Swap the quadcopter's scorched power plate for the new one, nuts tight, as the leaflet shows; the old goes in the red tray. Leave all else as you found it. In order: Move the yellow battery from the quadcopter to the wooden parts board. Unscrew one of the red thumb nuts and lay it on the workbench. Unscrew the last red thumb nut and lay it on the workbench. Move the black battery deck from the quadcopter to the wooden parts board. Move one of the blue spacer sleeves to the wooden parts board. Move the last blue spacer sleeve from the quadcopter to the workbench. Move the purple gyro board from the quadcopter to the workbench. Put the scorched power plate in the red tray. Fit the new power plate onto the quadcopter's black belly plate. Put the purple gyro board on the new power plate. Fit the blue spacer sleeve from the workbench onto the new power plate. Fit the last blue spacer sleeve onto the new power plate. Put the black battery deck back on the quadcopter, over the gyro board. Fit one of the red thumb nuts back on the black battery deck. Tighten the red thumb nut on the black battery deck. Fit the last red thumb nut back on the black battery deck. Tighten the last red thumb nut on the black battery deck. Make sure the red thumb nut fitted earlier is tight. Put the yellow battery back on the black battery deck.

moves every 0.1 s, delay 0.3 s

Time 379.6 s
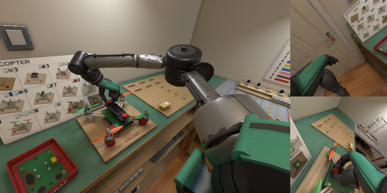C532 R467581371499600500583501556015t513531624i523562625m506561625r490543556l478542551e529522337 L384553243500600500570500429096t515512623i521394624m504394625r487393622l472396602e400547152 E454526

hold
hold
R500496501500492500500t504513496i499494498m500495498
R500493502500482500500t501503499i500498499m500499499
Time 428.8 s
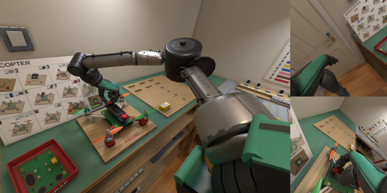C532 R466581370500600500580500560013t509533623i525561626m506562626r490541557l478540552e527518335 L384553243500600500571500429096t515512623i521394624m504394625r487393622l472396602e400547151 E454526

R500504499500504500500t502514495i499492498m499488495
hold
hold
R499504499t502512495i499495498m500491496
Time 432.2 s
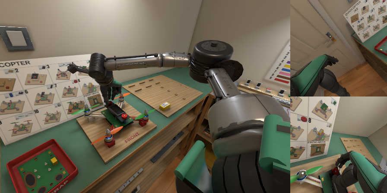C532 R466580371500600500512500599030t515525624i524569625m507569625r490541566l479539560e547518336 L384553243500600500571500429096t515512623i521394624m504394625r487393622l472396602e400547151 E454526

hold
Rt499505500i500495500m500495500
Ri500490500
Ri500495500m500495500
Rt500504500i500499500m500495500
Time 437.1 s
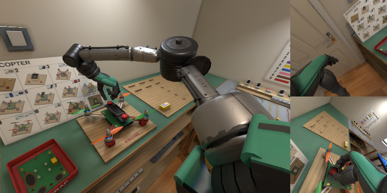C532 R466575371500600500585500553020t515530624i524564626m506565625r490540566l479539560e525517334 L384553243500600500570500429096t515512623i521394624m504394625r487393622l472396602e400547151 E454526

R501505500500463501500e537503501
R501510500500476501500
R500512500500488500500
R500510500
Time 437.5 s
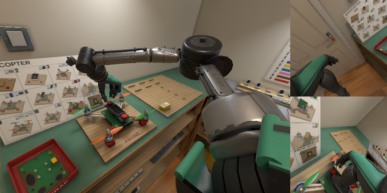C532 R466576371501600500535500594030t515524624i524569626m506570625r490540566l479539560e541516336 L384553243500600500570500429096t515512623i521394624m504394625r487393622l472396602e400547151 E454526

R500507500
R500505500
hold
hold
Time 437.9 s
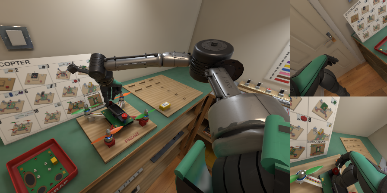C532 R466580370501600500512500599030t515524624i524569626m506570625r490540566l479539560e547517336 L384553243500600500570500429096t515512623i521394624m504394625r487393622l472396602e400547151 E454526

hold
Rt500505500i500494500m500495500
hold
Rt500505500i500493500m500495500
Rt500504500i500495500m500495500
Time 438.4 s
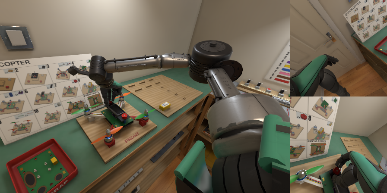C532 R466581371501600500513500599030t515525624i524569626m506570625r490540566l479539560e547518336 L384553243500600500570500429096t515512623i521394624m504394625r487393622l472396602e400547151 E454526

Rt500501500i500498499m500499500
Rt500507498i499495498m500497498r500500499l500500499
Rt501514495i499492497m500495497r500500497l500500497
Rt502518494i498490497m500493497l501500497
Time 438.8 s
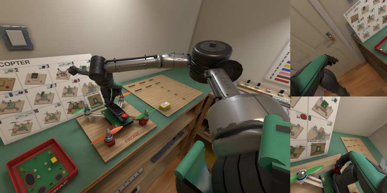C532 R466581371501600500513500599019t515529625i524563626m506563626r490540566l479539560e547518336 L384553243500600500570500429096t515512623i521394624m504394625r487393622l472396602e400547151 E454526

R500500500500502500500t502514496i499492498m500495498r500500497
R500500500500506500500m500494498r500500497l501501498
R500500500500512500500l500500498
R500500500500519500500r500500497l500500498
R500500500500525500500i498492497r500500497l500500498e476496499
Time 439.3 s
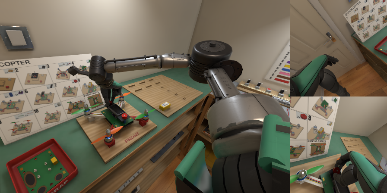C532 R466581371501600500514500599016t515531624i524561625m506563625r490540563l479539557e546518336 L384553243500600500570500429096t515512623i521394624m504394625r487393622l472396602e400547151 E454526

R500500500500530500500t504515496m499493497l500501498
R501500500500534499500t507517495i497491497m499492497r500501497l500501498
R501500500500535499500t509519494i497490497m499491497l500501498
R500500500500532499500t510520493i497489496m500491496
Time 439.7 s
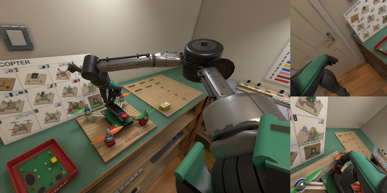C532 R466581371500600500538500592016t512531624i525561625m507563625r490540560l479540554e540517336 L384553243500600500570500429096t515512623i521394624m504394625r487393622l472396602e400547151 E454526

R499500500500528500500t511520493r499501499l500501499e477503497
R500500500500522500500t512520494m500492497
R501500500500516499500
R501501499500510499500t510517495m499489496r500502499
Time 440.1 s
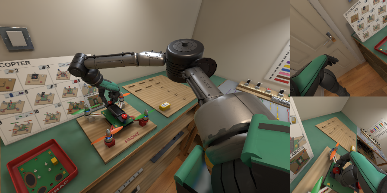C532 R466581371500600500577500564015t509532623i524561625m506562625r490541557l478541552e528519335 L384553243500600500571500429096t515512623i521394624m504394625r487393622l472396602e400547151 E454526

hold
Rt502512495m500491496
R500504499t501514495i499492498
hold
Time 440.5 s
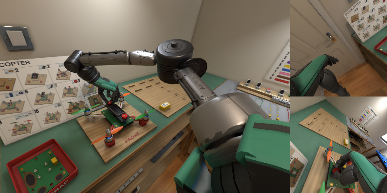C532 R466580371500600500591500542007t515538622i523558624m506562625r490542556l478542551e522520334 L384553243500600500571500429096t515512623i521394624m504394625r487393622l472396602e400547151 E454526

R500503499
R500502499
R499500499t501511496i498494498m500493497
R499497499t501509497i499495499m500494498
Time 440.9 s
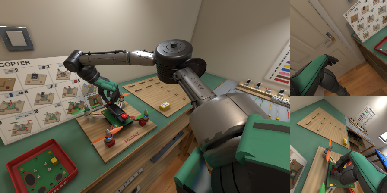C532 R466580371500600501591499541006t516537623i524557624m506561625r490543556l478542551e522520334 L384553243500600500571500429096t515512623i521394624m504394625r487393622l472396602e400547151 E454526

R499494499t501507498i499496499m500495498
R500492499t500506498i499496499m500495498
R500491500500498501500t500503499i499497499m500496498
R500494500500495500500t499493502i501505501m500502501r500497510l501497509
R500498500500495500500t499492503m500503502
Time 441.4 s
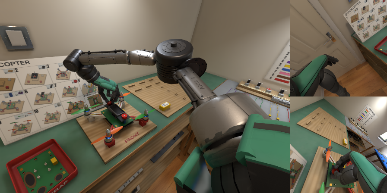C532 R466579370501600500591499542006t516537623i524557625m506561625r490543556l478542551e522519334 L384553243500600500570500429096t515512623i521394624m504394625r487393622l472396602e400547151 E454526

hold
Rl500500502
hold
hold
